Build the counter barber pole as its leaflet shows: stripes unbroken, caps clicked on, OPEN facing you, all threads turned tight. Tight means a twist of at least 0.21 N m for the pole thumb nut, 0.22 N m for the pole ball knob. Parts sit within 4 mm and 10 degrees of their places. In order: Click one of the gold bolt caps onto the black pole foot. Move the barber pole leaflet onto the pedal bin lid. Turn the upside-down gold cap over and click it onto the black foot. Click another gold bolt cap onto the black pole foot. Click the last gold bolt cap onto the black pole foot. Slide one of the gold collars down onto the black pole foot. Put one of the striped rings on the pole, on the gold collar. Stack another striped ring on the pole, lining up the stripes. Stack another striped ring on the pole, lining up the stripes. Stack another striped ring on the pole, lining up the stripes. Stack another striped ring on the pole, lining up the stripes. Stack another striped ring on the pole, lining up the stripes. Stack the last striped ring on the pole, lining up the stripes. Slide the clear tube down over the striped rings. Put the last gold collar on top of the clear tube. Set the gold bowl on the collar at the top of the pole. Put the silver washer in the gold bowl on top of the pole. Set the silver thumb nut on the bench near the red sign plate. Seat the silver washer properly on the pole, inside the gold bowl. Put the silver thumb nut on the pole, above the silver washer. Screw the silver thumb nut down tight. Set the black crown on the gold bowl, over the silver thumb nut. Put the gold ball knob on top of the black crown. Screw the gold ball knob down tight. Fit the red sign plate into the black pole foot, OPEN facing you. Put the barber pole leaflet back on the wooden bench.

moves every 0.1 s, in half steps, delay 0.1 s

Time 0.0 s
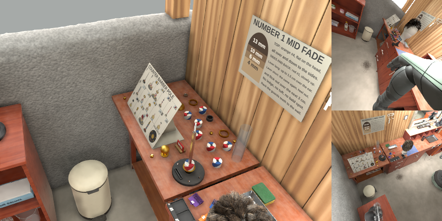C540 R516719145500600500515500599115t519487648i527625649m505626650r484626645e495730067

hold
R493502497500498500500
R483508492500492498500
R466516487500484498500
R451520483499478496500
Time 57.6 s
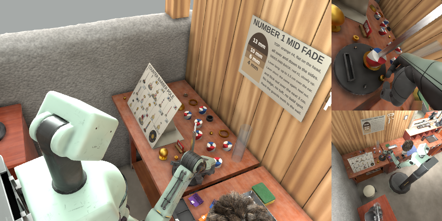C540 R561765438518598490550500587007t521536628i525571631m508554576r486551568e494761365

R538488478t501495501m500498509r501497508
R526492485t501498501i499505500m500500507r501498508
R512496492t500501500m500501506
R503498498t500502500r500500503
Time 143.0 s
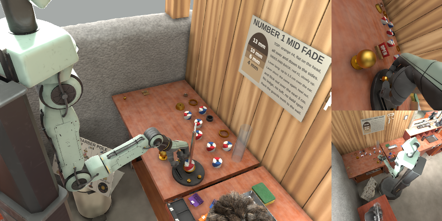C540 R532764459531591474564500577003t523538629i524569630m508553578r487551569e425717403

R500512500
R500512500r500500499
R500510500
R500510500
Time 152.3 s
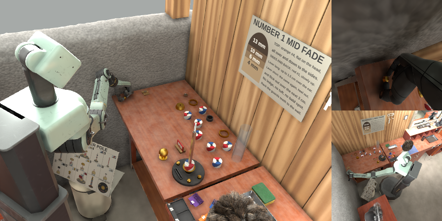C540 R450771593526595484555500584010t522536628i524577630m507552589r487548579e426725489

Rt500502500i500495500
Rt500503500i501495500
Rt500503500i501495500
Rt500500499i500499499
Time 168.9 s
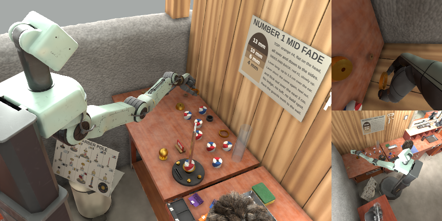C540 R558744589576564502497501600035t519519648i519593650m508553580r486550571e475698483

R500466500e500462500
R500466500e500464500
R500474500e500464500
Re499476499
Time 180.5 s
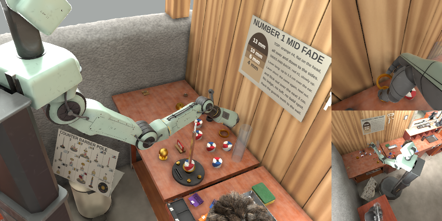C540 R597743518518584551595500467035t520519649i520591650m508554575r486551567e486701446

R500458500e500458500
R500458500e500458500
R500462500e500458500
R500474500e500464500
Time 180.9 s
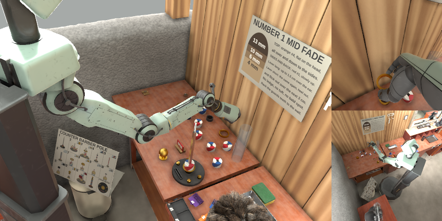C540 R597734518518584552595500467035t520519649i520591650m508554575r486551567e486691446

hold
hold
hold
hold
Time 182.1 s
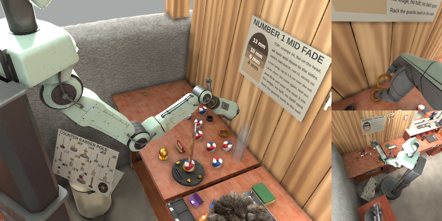C540 R588720505517584552596499471035t520519649i520591650m508554575r486551567e479698438

R448428423500492500500
R441426419500492500500t501508499
R438424419500492503500
R436424417500490503500
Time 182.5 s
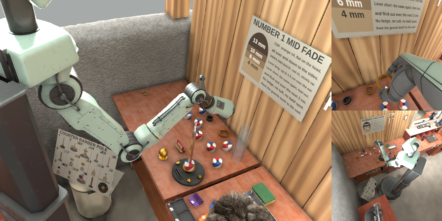C540 R576704488514584553597499476035t520519648i520591650m508554575r486551567e473704429

R434426417500490503500
R431430417500490503500
R427432415499490501500
R424438415
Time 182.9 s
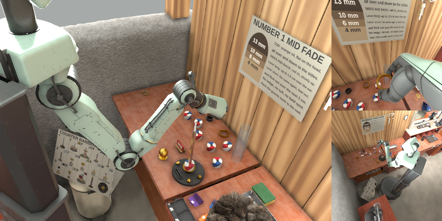C540 R558686467511583554598499483035t520519648i520591650m508554575r486551567e470707420

R421448415498496504500
R429474424498498504500
R445510441500502503500
R466546466
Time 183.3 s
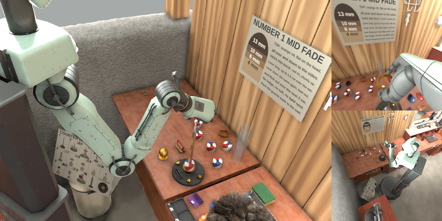C540 R543681451510583554598499482035t520519648i520591650m508554575r486551567e465710413

R485576487
R497592497499500501500
R500596500
R500596500
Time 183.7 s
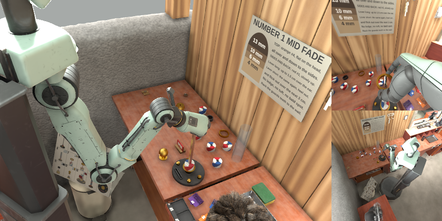C540 R541697450509584554598500483035t520519648i520591650m508554575r486551567e451714410

R499596499
R500596500
R500596500
R500596500
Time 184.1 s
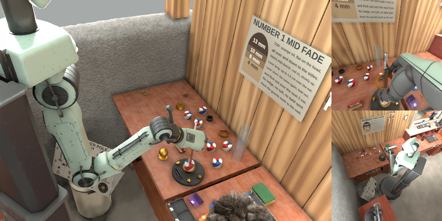C540 R541721450509584554599501483035t520519648i520591650m508554575r486551567e432717406

R501596499
R501590499
R500580500
R499564499
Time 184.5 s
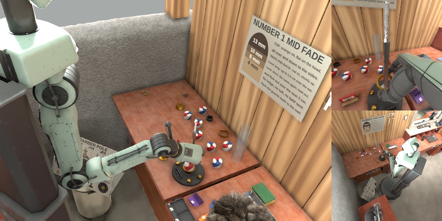C540 R541738450509584554599501483035t520519648i520591650m508554575r486551567e425717404

R500544500
R500524500
R500508500
hold
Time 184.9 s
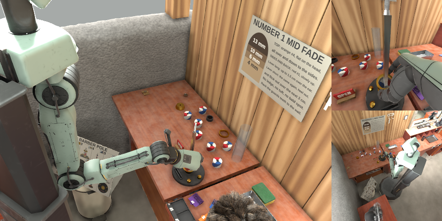C540 R541747450509584554598500482035t520519648i520591650m508554575r486551567e422717404

hold
R504500499501500507500
R506502497502500514500
R509502497501500518500
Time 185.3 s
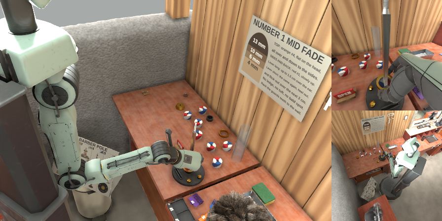C540 R541747449505584555598505482035t520519648i520591650m508554575r486551567e425717404

R510500499502500520500
R510500499503500521500
R509502497503500521500
R506506497502500514500
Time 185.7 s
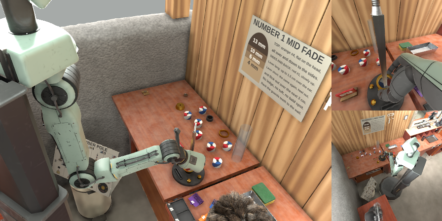C540 R543747449492582556596521482035t520519648i520591650m508554575r486551567e434717406

R501512499
R496510501
R493506501
R493504501499500493500
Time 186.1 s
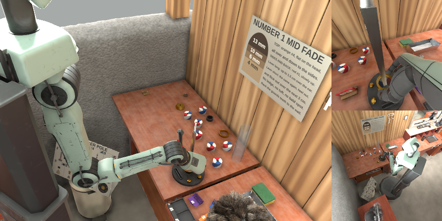C540 R542749449490582557596524483035t520519648i520591650m508554575r486551567e435717406

R494502503498500486500
R494502503496500481500
R494504500497500479500
R494506500495500477500
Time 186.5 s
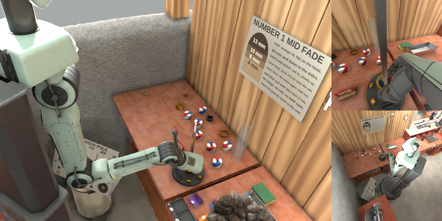C540 R542750449501584555598511483035t520519648i520591650m508554575r486551567e427717405

R496510501497500479500
R497520500499500487500
R500528500500500494500
R501530499
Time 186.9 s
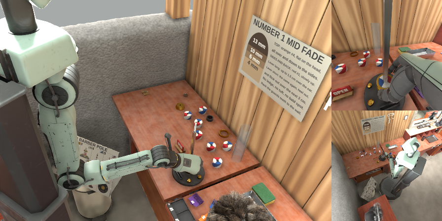C540 R542754449509584553599500483035t520519648i520591650m508554575r486551567e422717404

R500524500
R500512500
R500502500
hold
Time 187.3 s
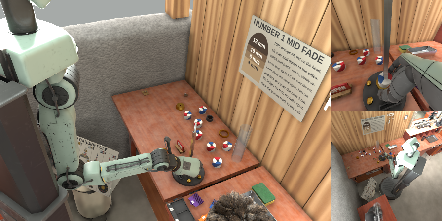C540 R542757449510584553599500483035t520519648i520591650m508554575r486551567e421717404

hold
Rt500504500i500496500
Rt500501500i500500501
Rt500499500i500501500
hold
Rt500499500i500501499
Rt500499500
Rt500495500i500505500m500500501r500500501
Rt500495500i500506500m500499506r500498506
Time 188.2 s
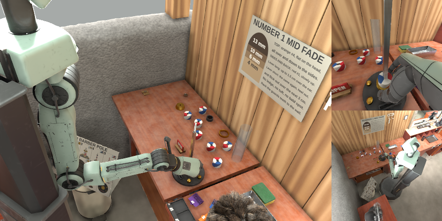C540 R542758449510584553598500483039t520516649i519595649m508554576r486551567e421717404

Rt500497500m500499507r500497508
Rm500500507r500497508
Rm500500507r500499506
Rm500499506r500500504
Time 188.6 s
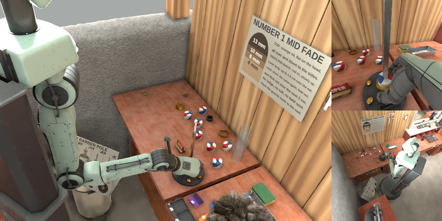C540 R542758449510584553598500483044t520513649i519599649m508553583r487548576e421717404

R500492497m500499505
R499478493
R496460487r500500501
R496442481
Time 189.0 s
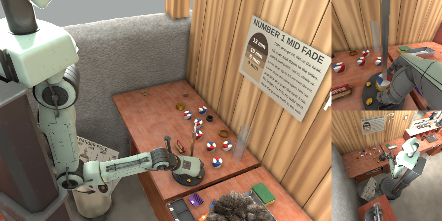C540 R541754448510584553598500483044t520513649i519599649m508552590r487548579e421717404

R498426480500498500500
R501414483500494500500i500500501
R500400486500490500500t500504500i500496501
R502388485499488499500m500500499
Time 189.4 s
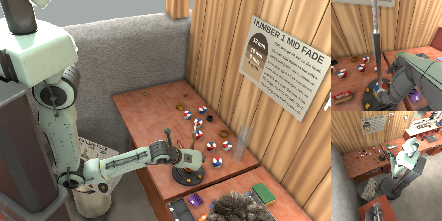C540 R541734444508584554599499486043t520513649i519599650m508552590r487548580e425717405

R503378486499488499500t500501500i500499500m499500500
R503374486500486500500t499500500i500499500
R503372492499486499500t500501500
R503370500500490497500t500501500
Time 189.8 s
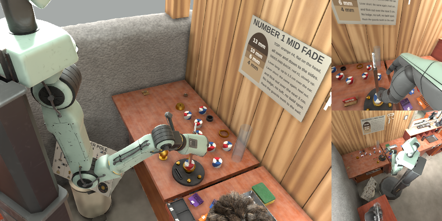C540 R541707441505584553600497495039t519515649i520596650m507552589r487548580e441716406

R503378524500496497500t500501500m501500500
R504392554499504496500
R503420577499510496500
R503460585499516496500
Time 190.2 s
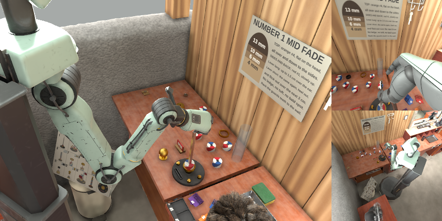C540 R542685448509584553600493493038t519516649i520596650m508552589r487548580e457713408

R503486585499518496500
R503500585500520494500
R503516582500522494500
R503528582499524496500
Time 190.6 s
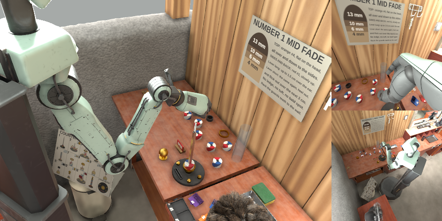C540 R543684469521584549597490477038t519516649i520596650m508552589r487548580e459711421

R504544586499526496500
R508564591497528494500
R510586587497530494500
R510600575499530496500
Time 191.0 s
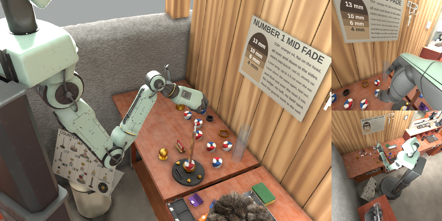C540 R545694486532585543590487459038t519516649i520596650m508552589r487548580e454712427

R510608564499528496500
R512614551499526496500
R511614544499524499500
R511608539500522500500
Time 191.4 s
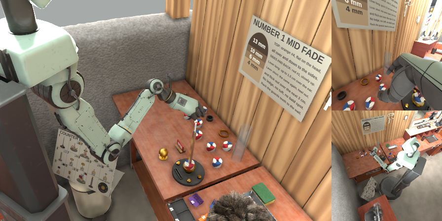C540 R548721500543584533578483440038t519516649i520596650m508552589r487548580e450711433

R511600536499522499500
R509594530499520499500
R507586529500516500500
R508580523500514500500
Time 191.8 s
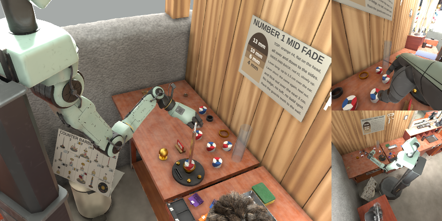C540 R551742508548584525568482429038t519516649i520596650m508552589r487548580e452708440

R505574514500508500500
R503560506500504500500
R500540500
R499522499
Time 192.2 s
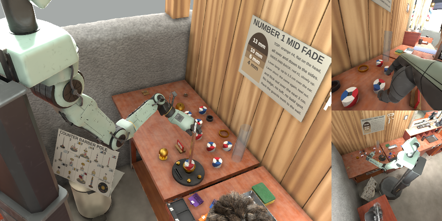C540 R552755510550583523564481426038t519516649i520596650m508552589r487548580e454706444

R499510499
hold
hold
R515506505
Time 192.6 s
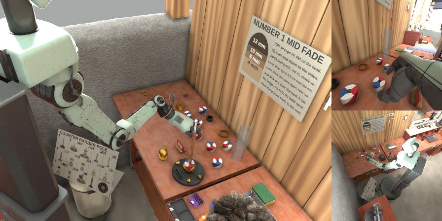C540 R552757509550584523565482426038t519516649i520596650m508552589r486548580e454706445

R528516509500500503500
R531526510
R524534508
R514530503
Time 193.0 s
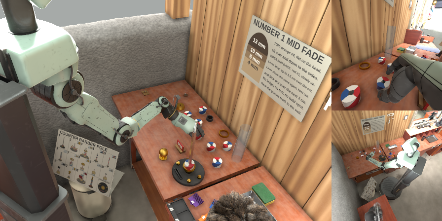C540 R558763511549584523565482426038t519516649i520596650m508552589r487548580e460702450

R503520500
R499510499500498500500
hold
R500504500500500500500
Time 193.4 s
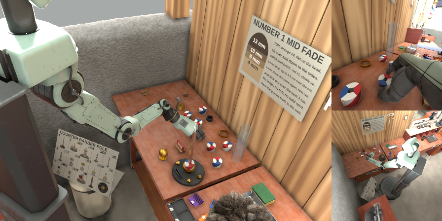C540 R558765511549584523565482426038t520517649i520596650m508552589r486548580e460701450

Rt499501500i500498500
Rt499504500i500495500
Rt499504500i500495499
Rt499504500i500494499
Rt499504500i500495500
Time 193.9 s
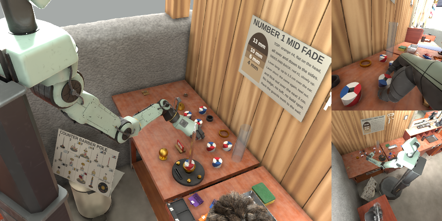C540 R558765512549584524565483426032t520520649i520590650m508552589r487548580e460701450

Rt499504500
Rt499504500i500496500
Rt499504500i500495500
Rt499500500i500499500
Rt499504499i500496499m500500499r500500499
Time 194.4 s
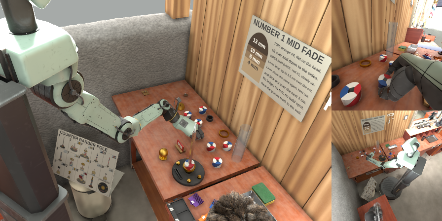C540 R558765512549584523565483426026t520523649i520585650m508552589r486548579e460701450

Rt500508499i501492499m500500497r500500497
Rt500511498i501490498m500500496r500500496
Rm500500496r500500496
Rt500511498i502490498m500500496r500500497
R500500500m500500496r500500497
R500494500i501490498m500500496r500501497
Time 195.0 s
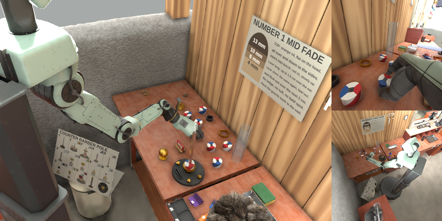C540 R558765512549584523565483426025t521524648i520585650m508552584r487548575e460701450

R500486500m500500496r500501497
R500478500m500500496r500501497
R500472500
R500472500m500501498r500501497
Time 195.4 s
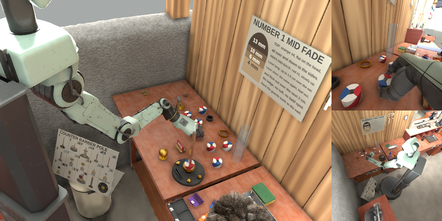C540 R558762511549584523565482426025t520524648i520585650m508552578r486549570e460702449

R500476500
Rm500502498r500501498
R501496501
hold
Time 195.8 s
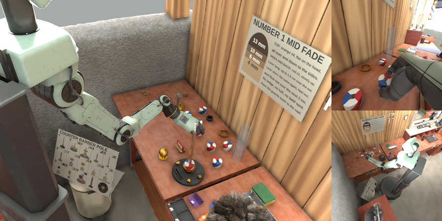C540 R558758511549584523565483426026t520524648i520585650m508554576r486550568e459702449

hold
R497486494500496500500
R495470486500490500500
R494456479500484500500
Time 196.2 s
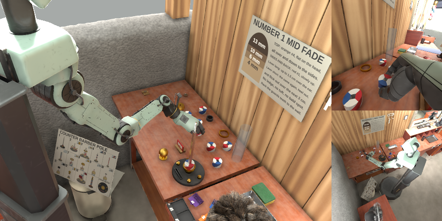C540 R558756511548584524567482428026t520524648i520585650m508555575r486551567e457704445

R492444474501480499500
R493434469501478499500
R490430466500476500500
R490428466500476500500
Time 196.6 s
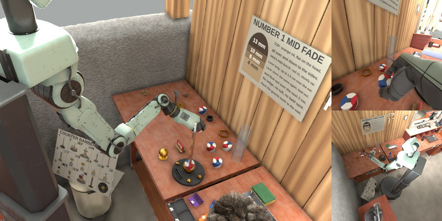C540 R556745506545584531576483437026t520524648i520585650m508555575r486551567e453709436

R490424463500474500500
R489416459499470499500
R489410456500466497500
R486400450501462499500
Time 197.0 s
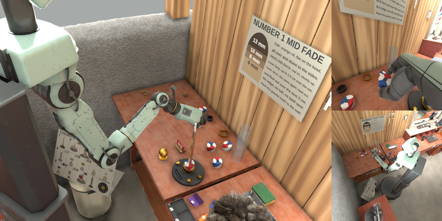C540 R553725497536584540589482457026t520524648i520585650m508555575r486551567e447714423

R484392444500458500500
R484390441500456500500
R485392440500456500500
R485400440500456500500
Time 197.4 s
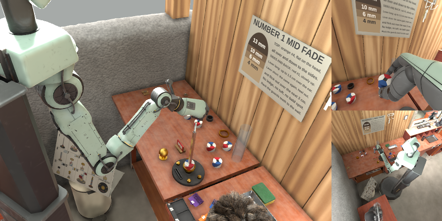C540 R549704486524584549597482483026t520524648i520585650m508555575r486551567e448714419

R486408442500456503500
R488418440500456503500
R491426437500456503500
R492432436500456503500
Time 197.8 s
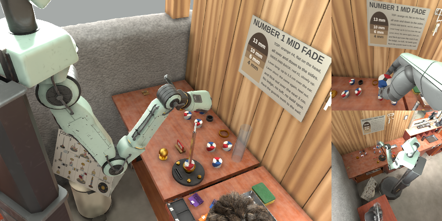C540 R544682472505584554596481520026t520524648i520585650m508555575r486551567e466710415

R494448429500456503500
R499468422500454503500
R501492425500458503500
R503520442500468503500
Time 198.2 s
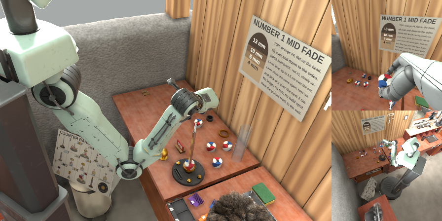C540 R542672456487584553584481551026t520524648i520585650m508555575r486551567e480704405

R504536466500480503500
R502536487
R499526499
R500512500
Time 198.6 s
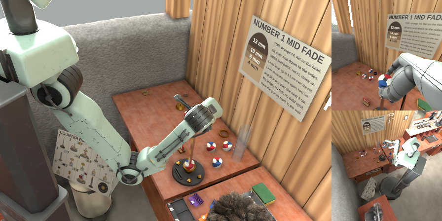C540 R542678449480584551577481561026t520524648i520585650m508555575r486551567e478704402

hold
Rt502511499r500501500
hold
R499504501
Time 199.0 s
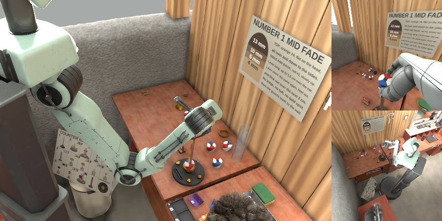C540 R542680449480584551577482561026t520524649i520585650m508555575r486551567e477705402

R500516503
R501526501
R500532500
R500540500
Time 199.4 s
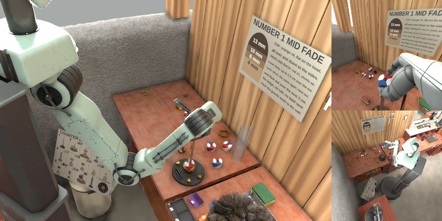C540 R542683450480584551577482561026t521524649i520585650m508555575r486552567e475706402

R500546500
R500546500
R500538500
R500532500
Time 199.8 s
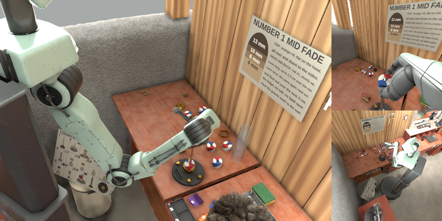C540 R542694450480584551577482561026t521524649i520585650m508555575r486552567e468709403

R500530500
R499530499
R500532500
R500532500
